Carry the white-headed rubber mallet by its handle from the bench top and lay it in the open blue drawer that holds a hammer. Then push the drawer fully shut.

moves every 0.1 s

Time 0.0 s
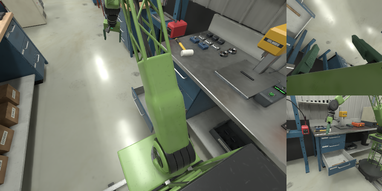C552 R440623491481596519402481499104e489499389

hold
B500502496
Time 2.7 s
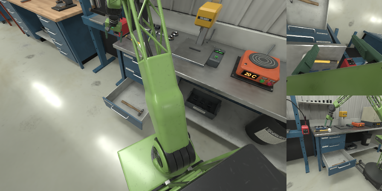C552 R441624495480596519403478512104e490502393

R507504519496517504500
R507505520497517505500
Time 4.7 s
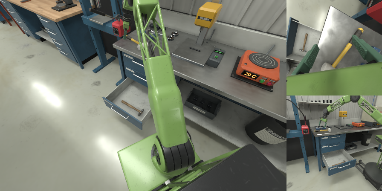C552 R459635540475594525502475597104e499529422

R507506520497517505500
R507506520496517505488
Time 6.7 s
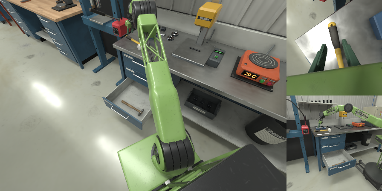C552 R467648570477593530578499562045e503560441

R493521511500501500500
R492527513
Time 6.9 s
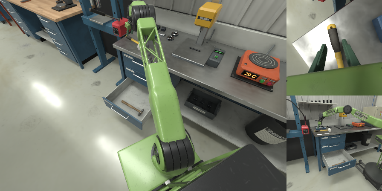C552 R465651572477593530579500562045e501566443

R492530512
R494526509
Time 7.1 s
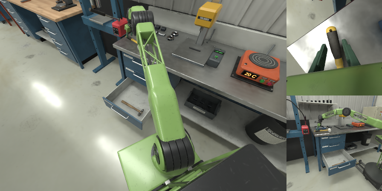C552 R463660575477593530579500561045e500573445

R495519506
R497512504
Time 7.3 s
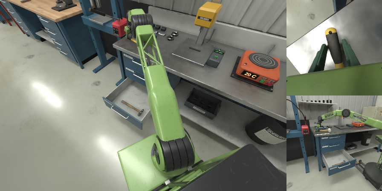C552 R462663576477593530579500561045e499578447

R498507503
R500503501
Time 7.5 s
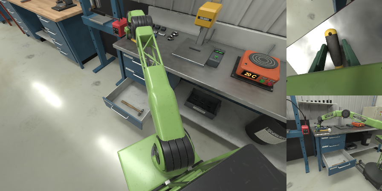C552 R462664577477593530579500561045e499580447

hold
hold
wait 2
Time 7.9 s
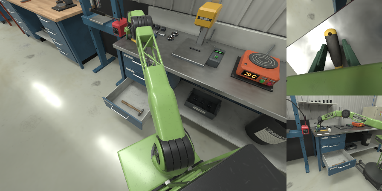C552 R462664577477593530579499561045e499580447

R499502501
R499504501
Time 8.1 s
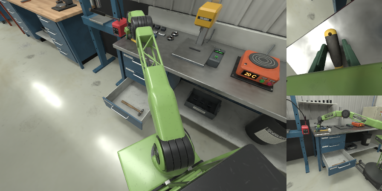C552 R462664577477593530579499561045e499580448

R499505501
R500500500
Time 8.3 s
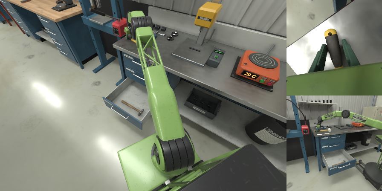C552 R462665577477593530579500561044e499581448

hold
hold
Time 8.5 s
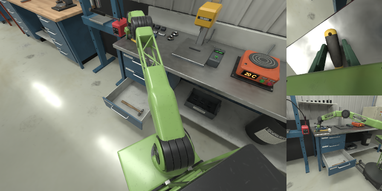C552 R462665577477593530579500561045e499580448

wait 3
R500500500500500500485
hold
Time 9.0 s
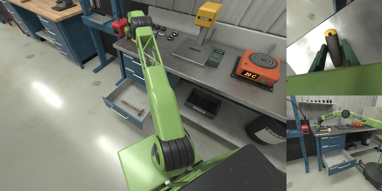C552 R462665577477593530579500561044e499580447

hold
hold
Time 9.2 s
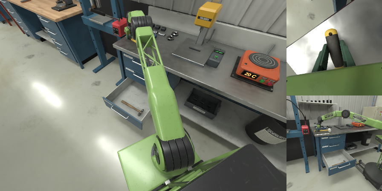C552 R462665577477593530579500561033e499580447

hold
hold
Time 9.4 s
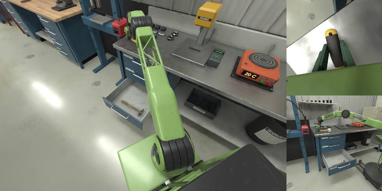C552 R462665577477593530579500561033e499580447

R500495500
R500488500
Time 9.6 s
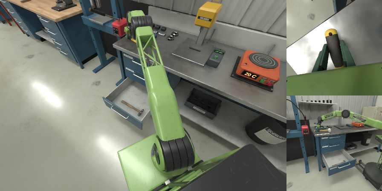C552 R462664577477593530579500561033e499580447

R500476500
R501466499499500499500
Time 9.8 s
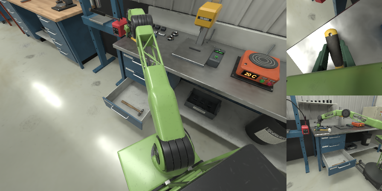C552 R462658577477593530579500562033e499578447

R504456496
R507449492498500499500
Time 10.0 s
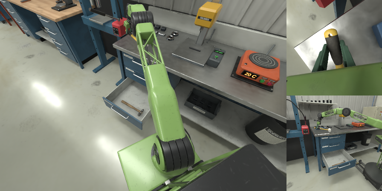C552 R463648575478593529579500561033e500574445

R510446487497500498500
R512448484
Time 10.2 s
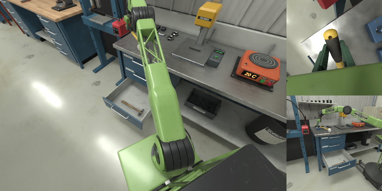C552 R465639573478594527579500561033e501567443

R516450479498500498507
R519452475497500497500
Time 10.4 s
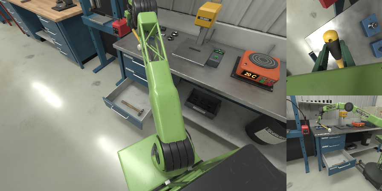C552 R469626568480594526579500561033e503557439

R521456472497500497500
R523458469497500498500
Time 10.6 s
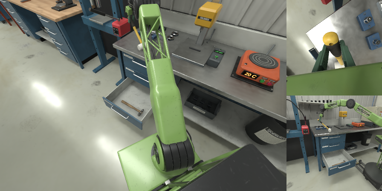C552 R474617561481595524579500561033e505547434

R526461466497500498500
R528465464497500498490
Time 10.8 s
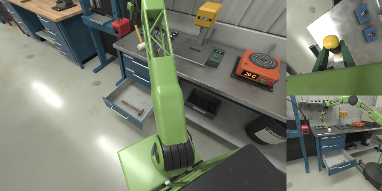C552 R480610554483596523579500561033e508536428

R530470461
R531473460
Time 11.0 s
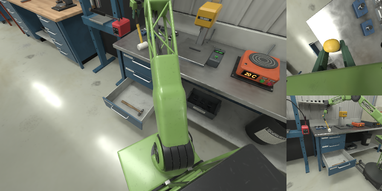C552 R485605548483596522579500561033e512525421

R528475460498500499500
R523474460
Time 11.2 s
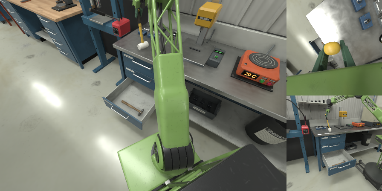C552 R492599537483596522579500561033e516515413

R511473465499500498500
R499472468
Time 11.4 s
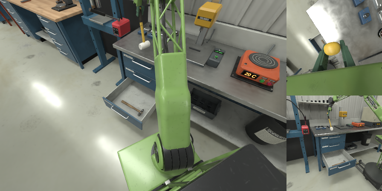C552 R494593530484596522579499562033e517507406

R486478465501500498500
R481484457501501498500
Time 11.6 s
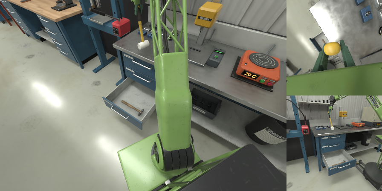C552 R490589522485596524579497561032e516501398

R479489452500500497500
R478494451500499496500
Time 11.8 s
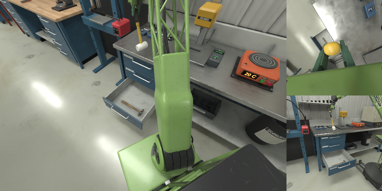C552 R485588511487596525579495561032e514494389

R478498451501498496500
R477496448501497497500
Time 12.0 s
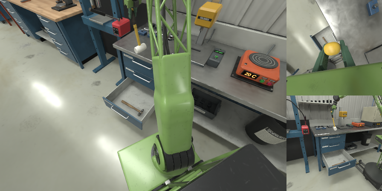C552 R480588500489596527578491563032e512487380

R478499450500497497500
R478504452500497497500
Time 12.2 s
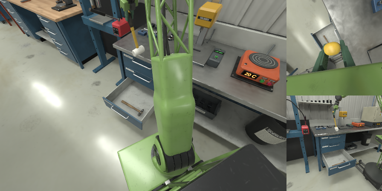C552 R475588490490595528576489564032e510482372

R480514455500496497500
R483526461500496498500
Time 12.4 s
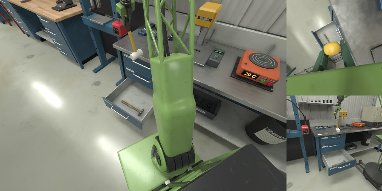C552 R471592481490595530574487566032e508479365

R488538471499495498500
R492546478498495497500
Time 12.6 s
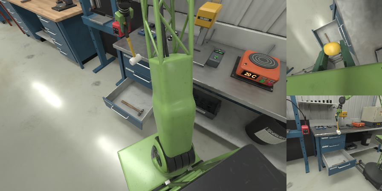C552 R468602475489595529571487569032e506478364

R496551486498496496500
R499552491497496497500
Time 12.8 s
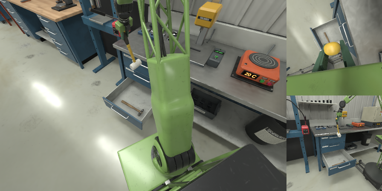C552 R467613472490595529568485571032e504481367

R501553496495496497500
R503554500495495496500
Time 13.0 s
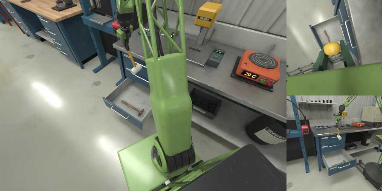C552 R468626472490596526566487574032e502485374

R504553501495495495500
R504552502495496496500
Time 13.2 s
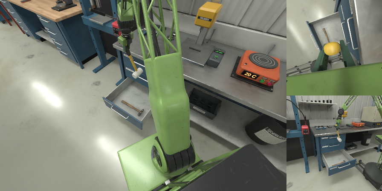C552 R468638473492597523562487577032e500490381

R504553504495496496500
R505553504494495496500
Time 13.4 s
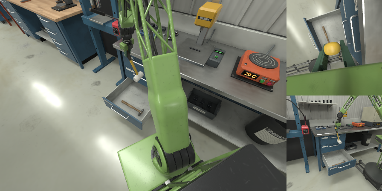C552 R469650474493598520559488580032e497497389

R506552503494496496500
R505553504494496496500
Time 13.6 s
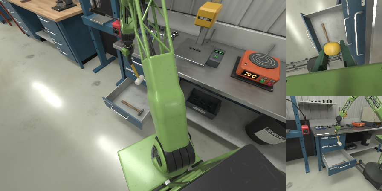C552 R470662474494599516557490582032e496504398

R504553504495496496500
R504553504494497497500
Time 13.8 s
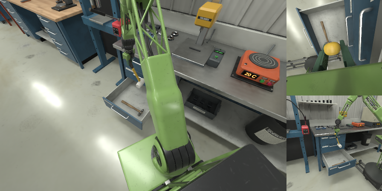C552 R471674476496599512554492584032e494512406

R505552503495498498500
R505550503495499497500
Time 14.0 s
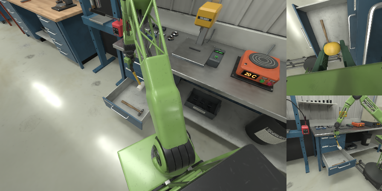C552 R472686476496599509553494585032e492521413

R504544503
R503535503498500498500
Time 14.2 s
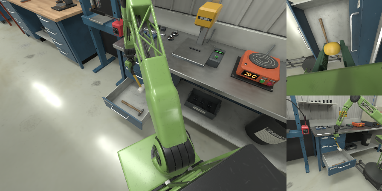C552 R473696477496600508552495585032e491529419

R503523501
R502513500
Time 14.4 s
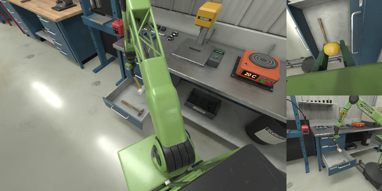C552 R473701478497600507552495585032e491534422

R501505500
hold
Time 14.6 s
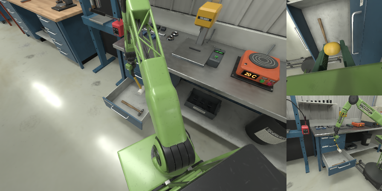C552 R473702478497600508552495585032e490535423

R501498499498500498500
R501498499498500497500
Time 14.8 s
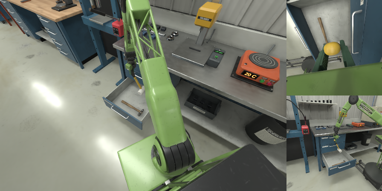C552 R473702478498600506553496585032e490535424

R500498500
hold
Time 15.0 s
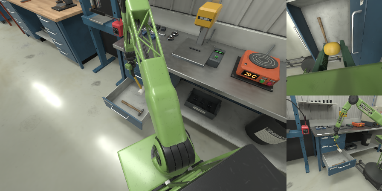C552 R473701478498600507552495585032e490535423

R501499499
R502502499
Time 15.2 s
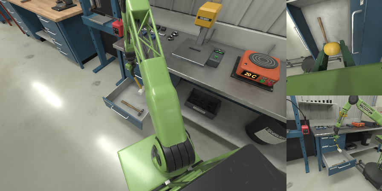C552 R473702478498600506552496585032e490535424

R502507498
R504516496500501498500
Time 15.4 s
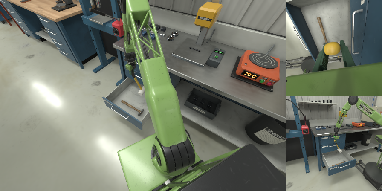C552 R474704478498600507552495585032e490537424

R505525494499503498500
R505536494498504499500
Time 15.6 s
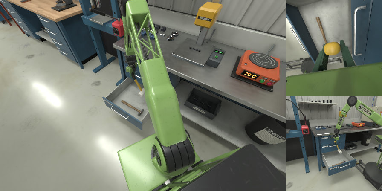C552 R474709477498600508554495584032e489540427

R504544496498504499500
R503550497499503498500
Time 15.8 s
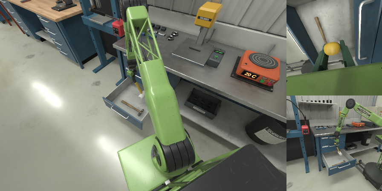C552 R475719476497600508556495582032e489548431

R501551498498502498500
R501550499
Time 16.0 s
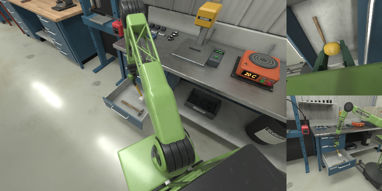C552 R475734476498600507558495581032e487558436

R501547499498501498500
R500538499
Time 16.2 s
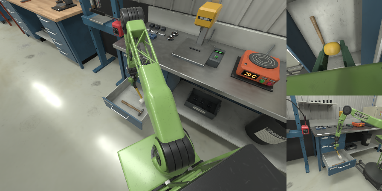C552 R475744475498600507558495581032e486568440

R500529499
R501519499
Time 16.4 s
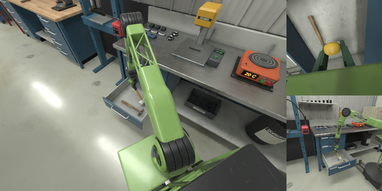C552 R475750476498600507558495581032e485574442

R501511499
hold
